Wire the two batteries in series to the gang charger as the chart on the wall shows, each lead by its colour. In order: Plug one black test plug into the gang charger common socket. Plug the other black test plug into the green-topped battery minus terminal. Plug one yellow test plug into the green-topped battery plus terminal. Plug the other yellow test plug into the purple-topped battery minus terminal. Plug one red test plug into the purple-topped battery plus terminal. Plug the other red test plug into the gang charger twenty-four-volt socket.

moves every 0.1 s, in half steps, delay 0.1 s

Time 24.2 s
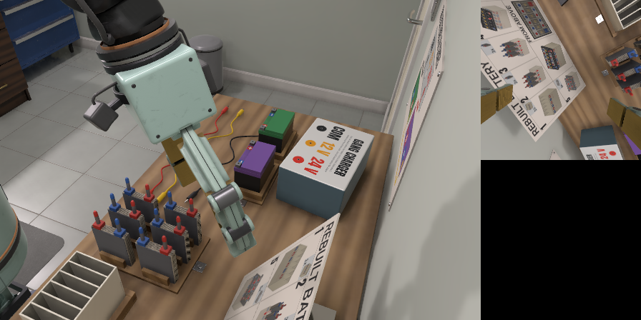C540 R497599348530595491456522587176e420414372

hold
B495500500
B483500500
B468500501
B455500501
B449500501
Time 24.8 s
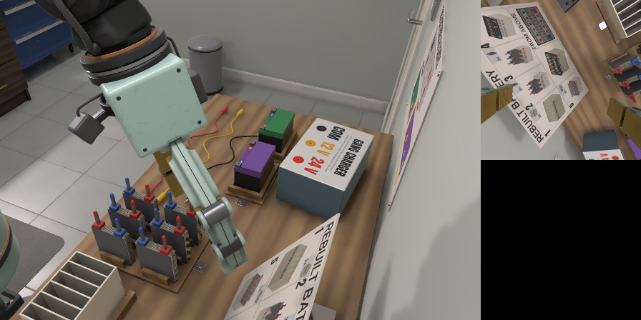C540 R493599341530595491456522587176e418414367

B451500501
B461500501
B477500501
hold
hold
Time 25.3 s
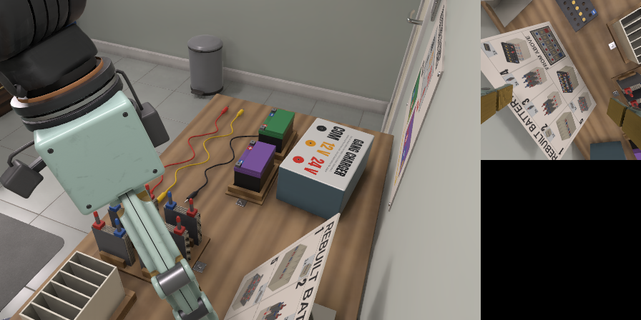C540 R486599323530595492456522587176e409414347

hold
hold
hold
hold
hold
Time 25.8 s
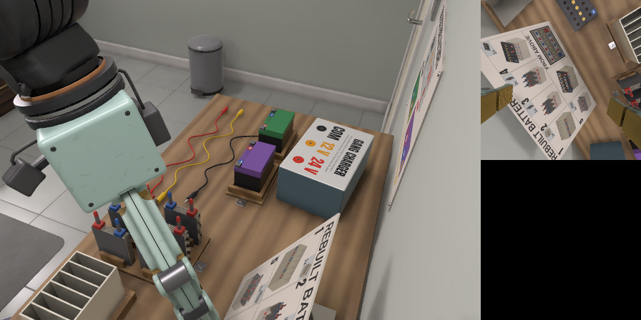C540 R486599324530595491456522587176e409414347

R499500513500496500460
R499502531499492502460
R500504558498480506460
R501508578496466510460
R502512592495452514460
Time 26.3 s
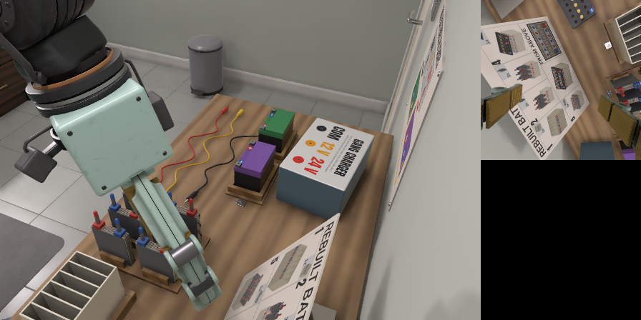C540 R486599332528596493447522582142e410414350

R501516596494444516460
R501518594495440517460
R500518588495438517460
R503518582497438519460
R501520578497438519460
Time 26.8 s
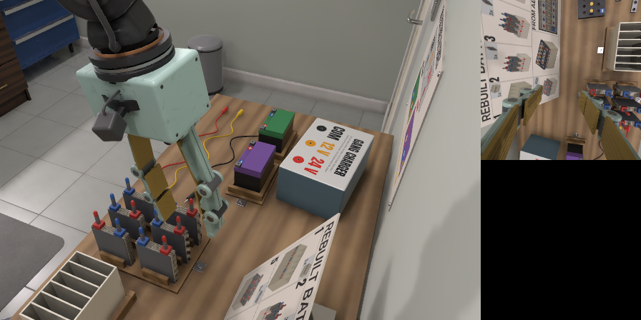C540 R487604355516599498411515544070e416416361

R501520575497438519465
R499522574498438517500
R501522572500438518500
R502522568500438518500
R502524565500438518500
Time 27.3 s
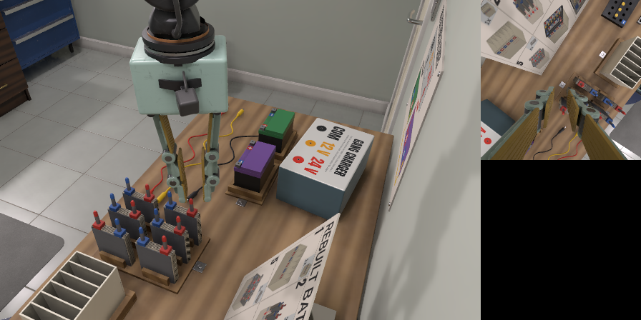C540 R487609373500600498400500490027e427422371

R500524564500440518500
R500524564500440518500
R500524564500440518500
R501526562501440520500
R501526559502440523500
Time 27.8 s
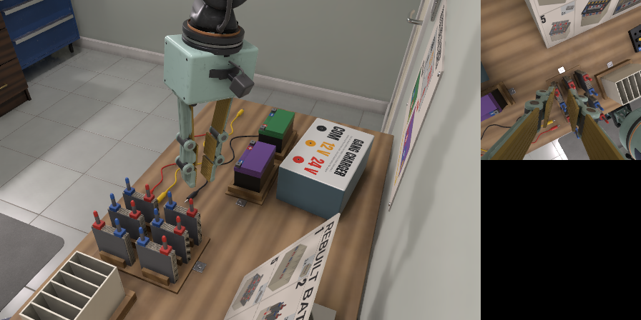C540 R488615390486599492422484440027e437430384

R501526559502440523500
R500528561503440521500
R498530560503440521500
R500530558502442523500
R500530558502442525500
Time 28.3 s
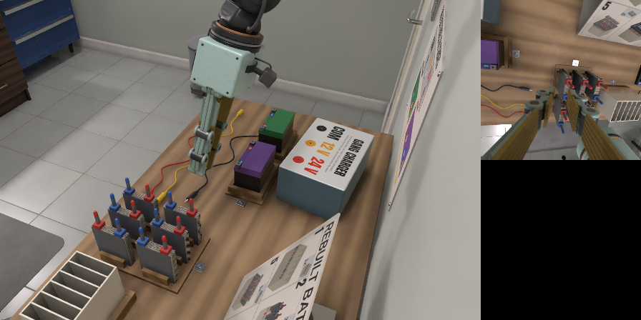C540 R488622405473595482469474409027e448442400

R500532558502442525500
R500534558503444527500
R500536558503444527500
R499540555502444528500
R497540556501444530500
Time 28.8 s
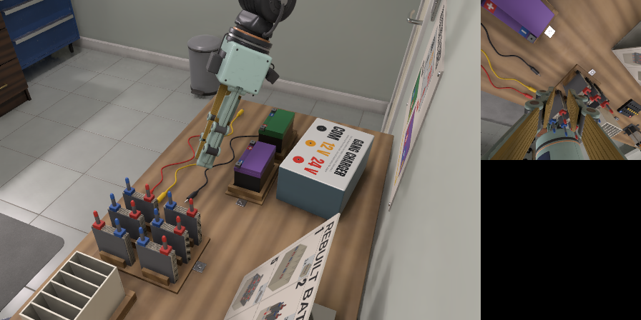C540 R489630420464587467525475406027e456457419

R497546558502446531500
R497550558501446533500
R494560556502448534500
R491570553499452534500
R490574539499464528500
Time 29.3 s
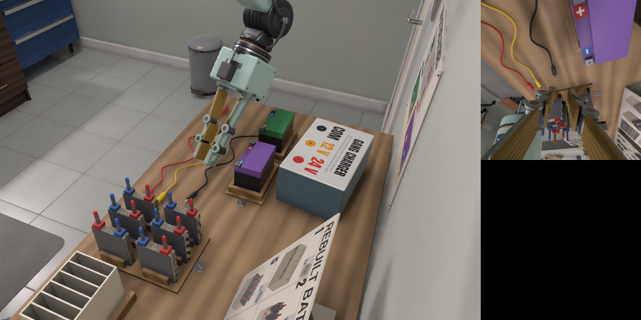C540 R488643435460577450571491430027e462479440

R489572525497478519500
R490554505498490509500
R491536498
R495516496
hold
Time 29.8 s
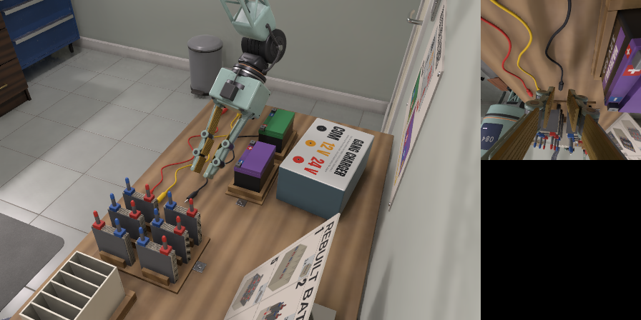C540 R485657439458570442581500441027e466499452

hold
hold
R497508495
R491518486502498501500
R484530478
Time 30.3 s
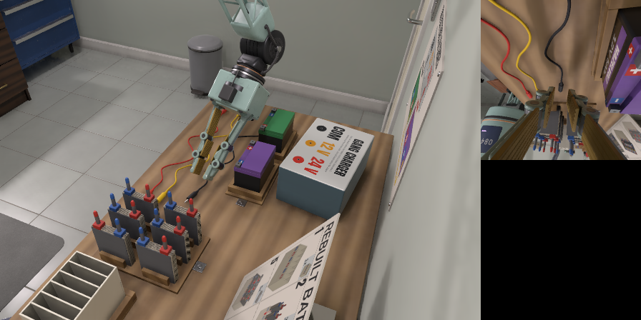C540 R485658438458571443581500441027e466499451

R480534474500498500500
R481532476
R486526480
R491518486
R495510493
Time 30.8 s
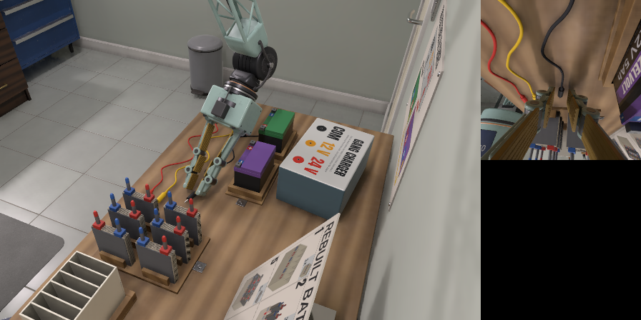C540 R481666432459570442581500442027e468502451

R497504497
hold
hold
R498502499500500500490
R498502499500500500490
R498502499500500500490
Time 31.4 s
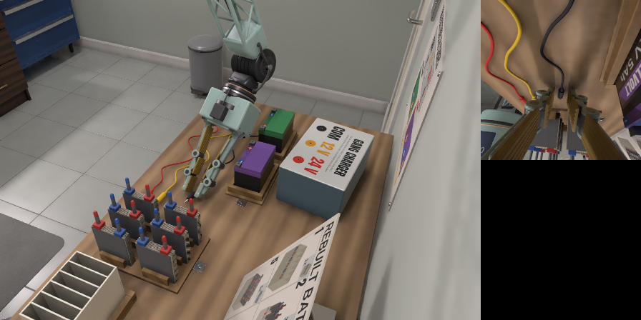C540 R480666432459571442581500442027e468502451

R501500498500500500480
R501500498
hold
R500498500
R500488500
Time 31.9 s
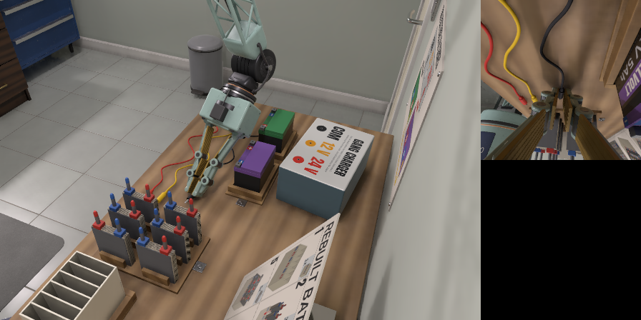C540 R480667431459571442581500442011e468502451

R502470501501500498500
R510440506507500492500
R522416511512502486500
R536408516518506479500
R547412520527510473500
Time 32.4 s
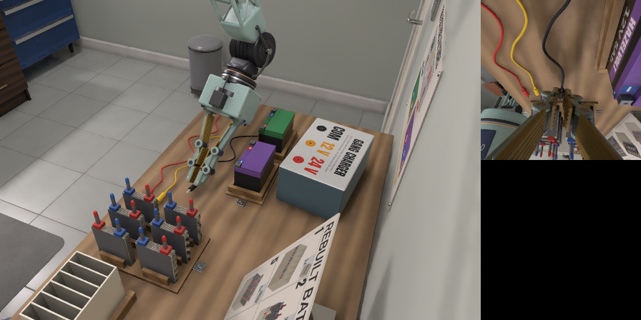C540 R482656433463575445581498442011e464490447

R558418524533512468500
R570424529539514462500
R579432534543514457500
R582440534544516456500
R585448537544516453500
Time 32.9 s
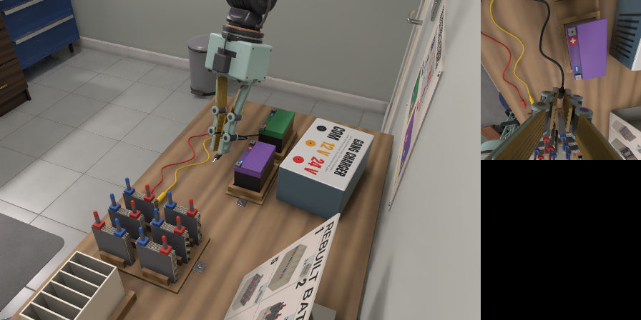C540 R498636439485595472573492432011e452459430

R589456538544518453500
R594464542544518453500
R599468542544518453500
R602474544542516452500
R606480545541516451500
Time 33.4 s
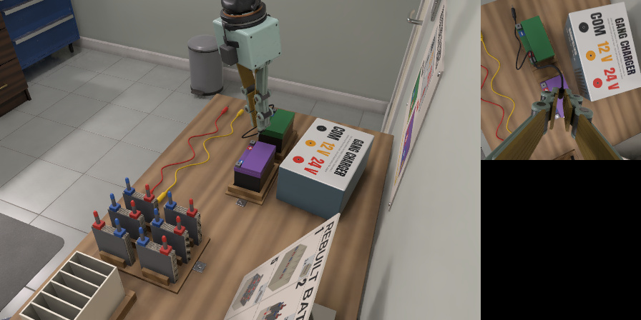C540 R521625448522598505558492419011e444444417

R608492547539516452500
R611506546538516454500
R601518543531512458500
R582534534522508469500
R552538522511506481500
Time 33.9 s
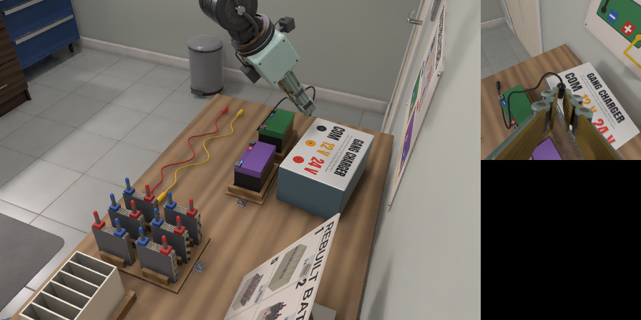C540 R548623459557578527544499410011e452452416

R528536511
R510524504
R503514503501500498500
hold
hold
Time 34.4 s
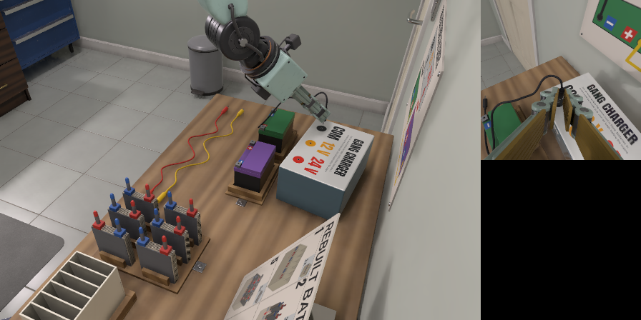C540 R556630462564571529542500409011e459462420

hold
hold
hold
hold
hold
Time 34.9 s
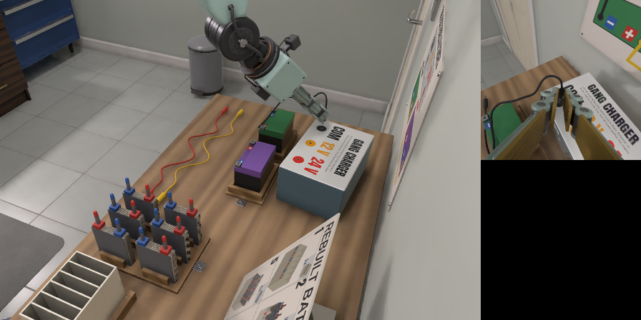C540 R556630463564571529542500409011e459462420

hold
R498508499
R497514500
R499516502
R499514502
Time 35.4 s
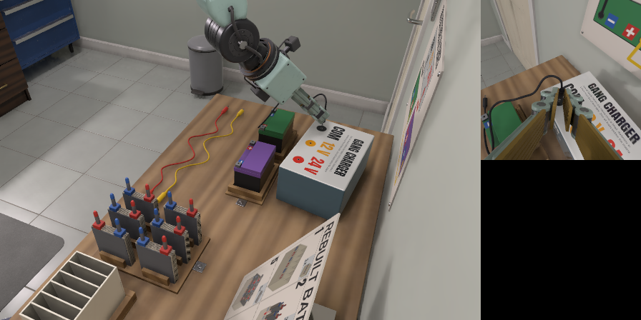C540 R556632462564571529542500409011e460463420

R500514500
R500514500
R498516499
R500518500
R500522500
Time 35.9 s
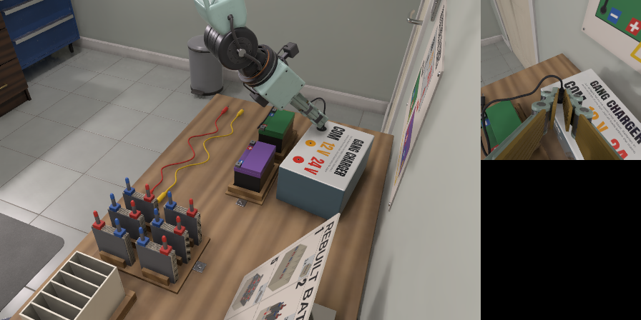C540 R556635463565570530542500409011e462465421

R500522500
R498520499
hold
R498506499
R498502499
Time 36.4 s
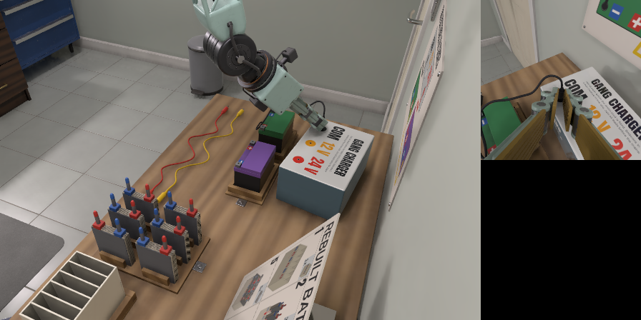C540 R556637463565570530542500409011e463467422

hold
hold
hold
hold
R500500500
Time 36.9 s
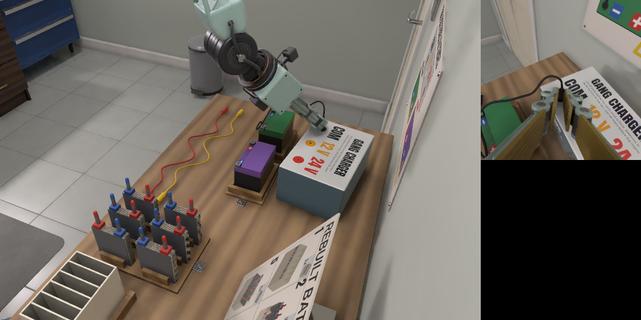C540 R556637463565570530542500409011e463467421

R498498499
hold
hold
R500500500
hold
hold
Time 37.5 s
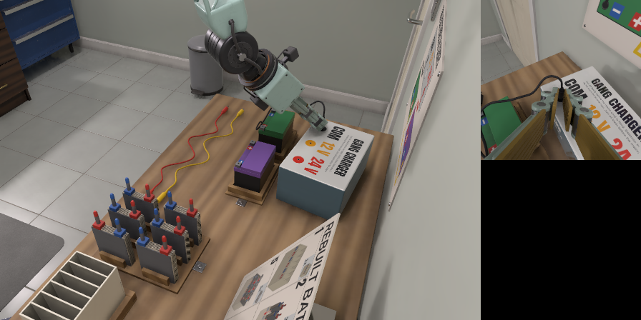C540 R556637463564571529542500409011e463467421

hold
R500500500500500500516
hold
hold
hold
R498494499
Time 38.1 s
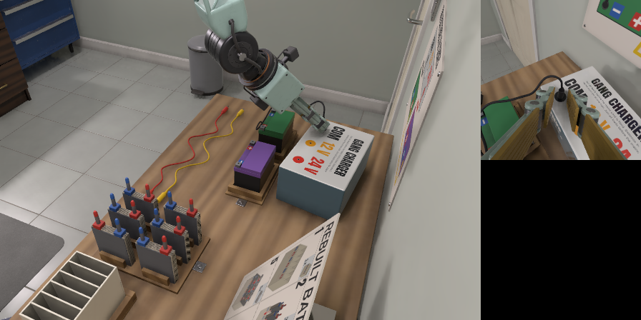C540 R556637463564571529542500409027e463467421

R496482499
R486462501503502500500
R474438509504506501500
R464428519510516506500
R461440535519532514500
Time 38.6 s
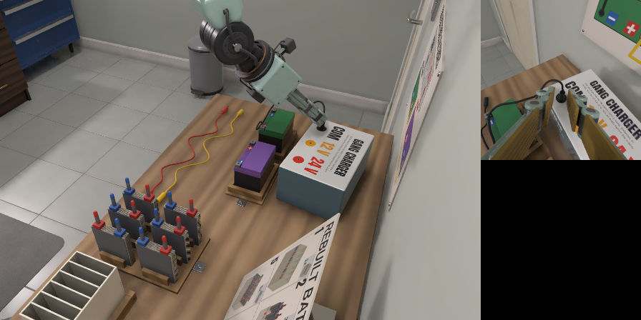C540 R553630463565570529540502408027e458461421

R465466543527546521500
R469486547530552524500
R475498544531554525500
R477504541531552525500
R480506538531550525500
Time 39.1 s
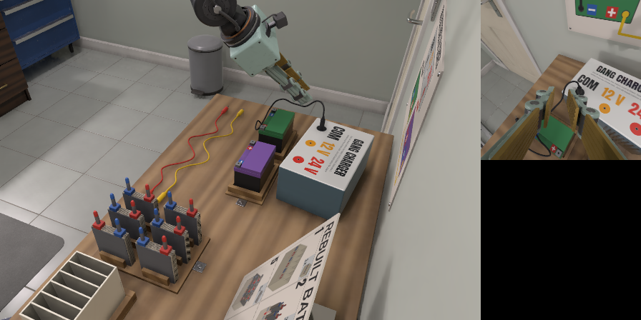C540 R545621473563575522501528404027e446452429

R481512537533552523500
R483514538534552525500
R483516538534550525500
R487516536534550525500
R485520535534548525500
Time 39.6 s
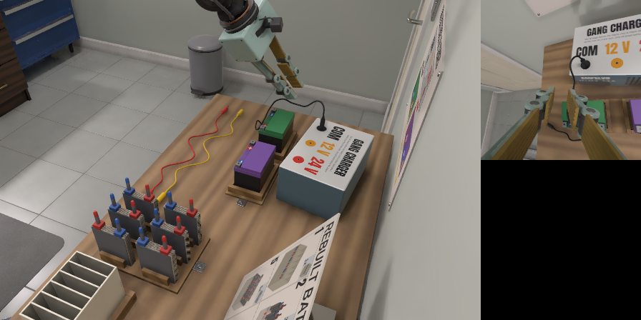C540 R540624483556581518452549428027e443453436

R487522536533548526500
R488524535533548526500
R488524538534550525500
R488526538534550525500
R491524537533548526500
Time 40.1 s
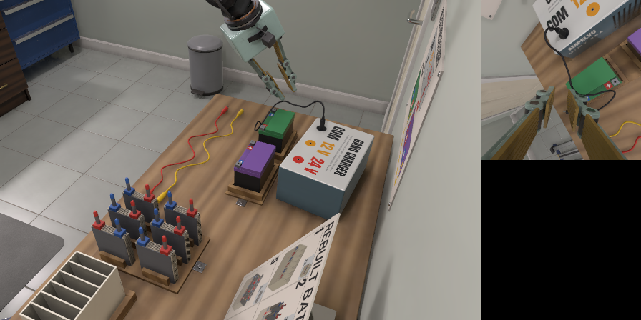C540 R536630492546586520417550474027e445458440

R491528537534548527500
R493530539534548527500
R493532542534548527500
R493540542533548529500
R496546544533548529500
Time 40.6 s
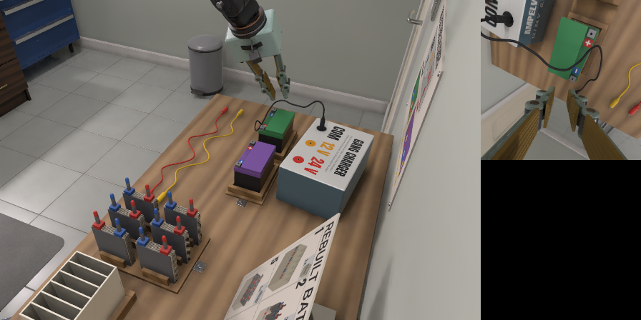C540 R533638502537589527408529527027e449464443

R497552543530544526500
R501556538524534521500
R504552532517522514500
R506540521509510508500
R506526511
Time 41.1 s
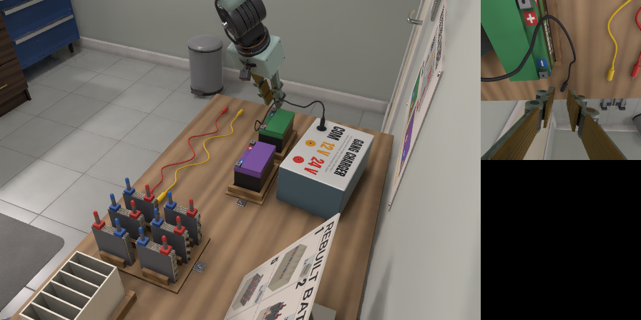C540 R533652512530589536421502562027e456477447

R506510502
hold
hold
R500500500
hold
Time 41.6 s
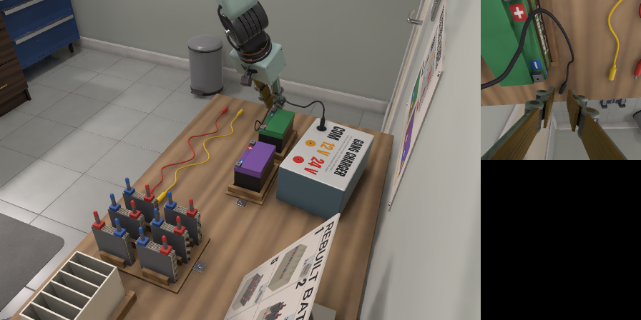C540 R533655513529588537422500562027e458480448

R500504503500502500500
R502512507500506500500
R504522514500510500500
R508534521500514500500
R511538523500514497500
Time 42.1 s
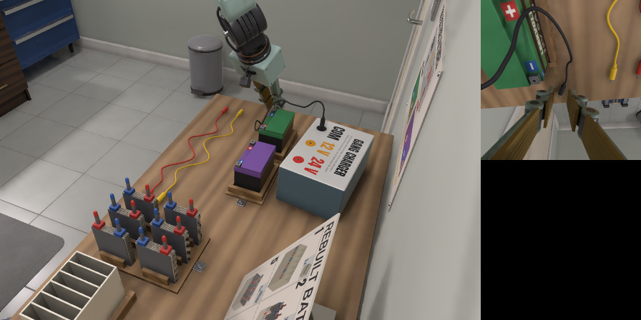C540 R534658514530588536424499565027e458482450

R511536521
R511526515
R512514511
R508510507500500500500
hold
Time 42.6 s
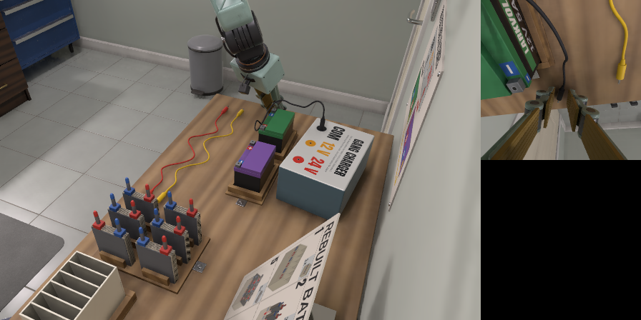C540 R536666518533588533428500570027e459490455

hold
hold
R502502501500500500473
hold
hold
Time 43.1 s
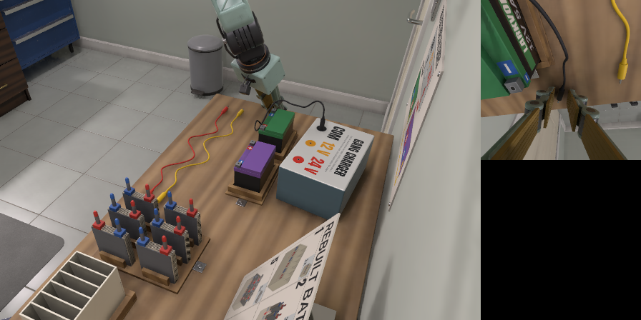C540 R536666518533588534428500570027e459490455

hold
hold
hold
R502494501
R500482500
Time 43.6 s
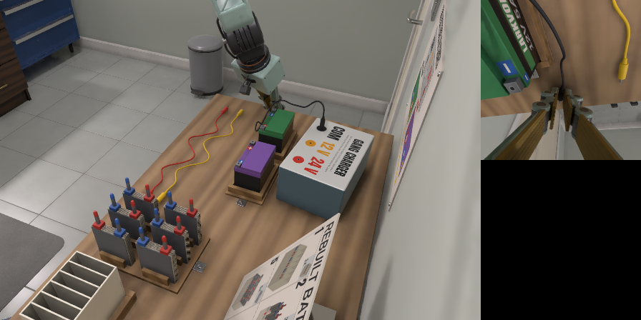C540 R536666519533588534428500570011e459490455

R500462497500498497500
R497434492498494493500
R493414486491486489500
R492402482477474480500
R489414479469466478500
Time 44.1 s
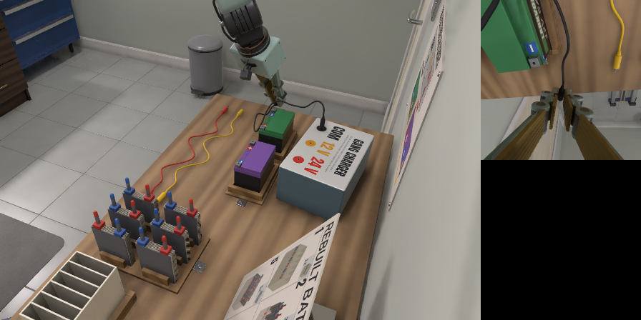C540 R536651517536587533424507564012e455480452

R486440480467470479500
R498452490475474480500
R491470486475476483500
R484466476466470481500
R516436503468464470500
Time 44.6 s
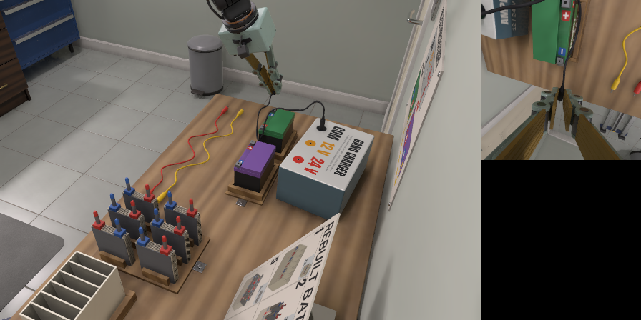C540 R535636514544587523414533538011e445467452

R480468472457462473500
R495454482456458472500
R493462483457460470500
R493464483456460472500
R493466483457462470500
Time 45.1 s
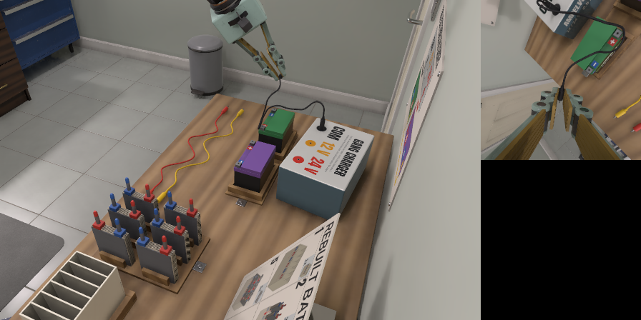C540 R533625509557581511420558489011e436460454

R493468483457462470500
R495472485457462470500
R495474485457460470500
R495476485457460470500
R495478485457460470500
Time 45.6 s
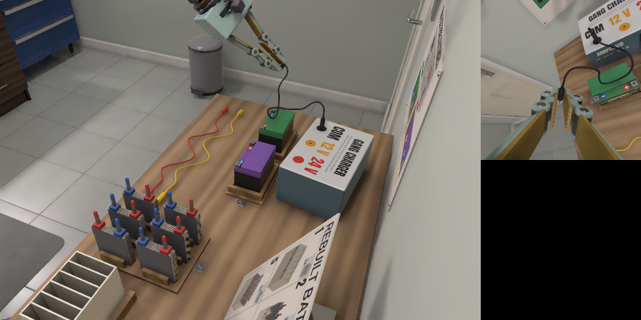C540 R531617505573568507448562441011e429456458

R495478485457462470500
R495480485460460470500
R495486485461460471500
R493488483461458471500
R493494483463458470500
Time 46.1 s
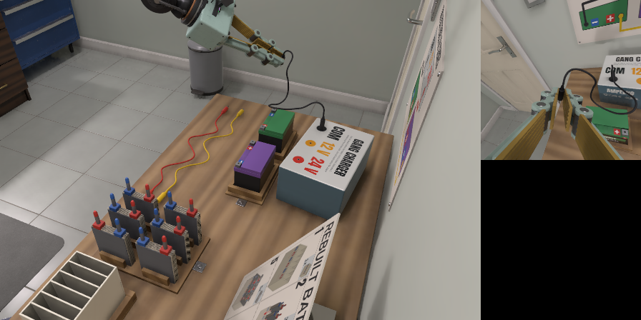C540 R530612501584553513488541410011e428457459

R493500481463456470500
R494514479464456468500
R493528478467454471500
R493566481475464480500
R494602479481476491500
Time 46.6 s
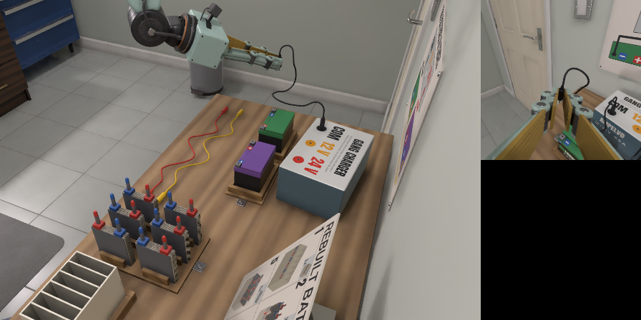C540 R528614496586539531531507405011e437463457

R496614486489488498500
R498598490495496503500
R497568495495500506500
R500542497
R498520499
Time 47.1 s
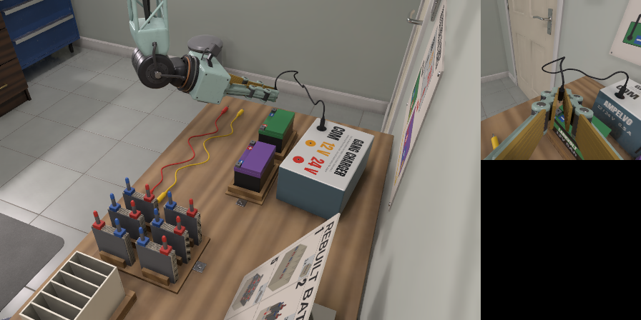C540 R527637494584541535538500408011e451483460

hold
hold
hold
hold
hold
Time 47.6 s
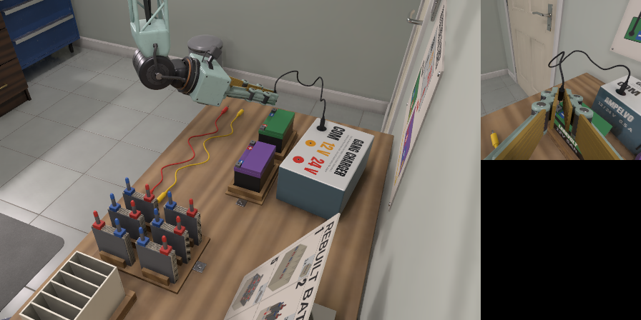C540 R527638494584543534538500407011e451484461

hold
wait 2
R500510500
R502518501
R502518501
R500514500
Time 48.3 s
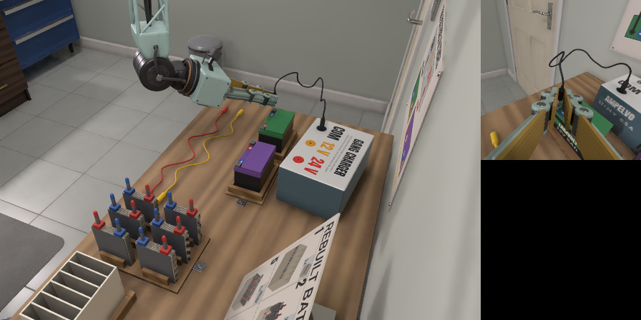C540 R527640494584543534538500407011e452486461

R500512500
R500514500
R500518500
R500520500
R500522500
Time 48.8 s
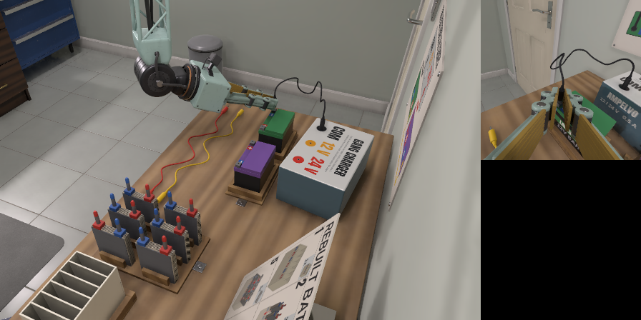C540 R527643494584542534538500407011e453490463

R500522500
hold
hold
R498508499
R498504499
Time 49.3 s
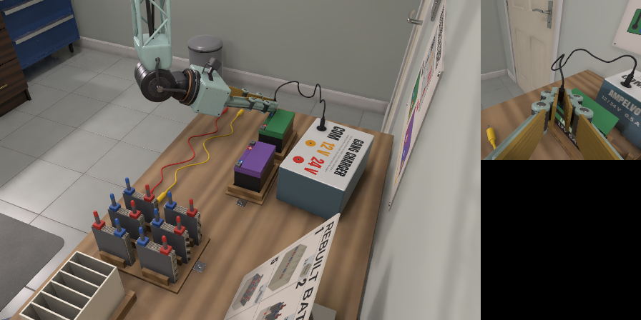C540 R527645494584541535538500407011e454493464

hold
hold
R498500499
R498498499
hold
